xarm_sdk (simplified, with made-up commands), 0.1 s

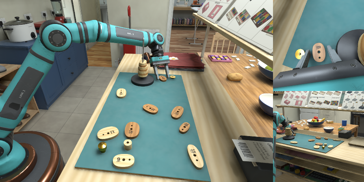R 921 292 27, 16 -58 -80, -96 -27 0, 58. Camera 717 -580 461, 5 85 -52, 100 -5 0
arm.set_servo_cartesian([920.8, 291.8, 26.5, 179.8, -37.0, -74.0])
arm.set_gripper_position(445)

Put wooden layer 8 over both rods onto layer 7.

arm.set_servo_cartesian([920.9, 292.0, 25.8, 179.8, -37.0, -74.0])
arm.set_gripper_position(237)
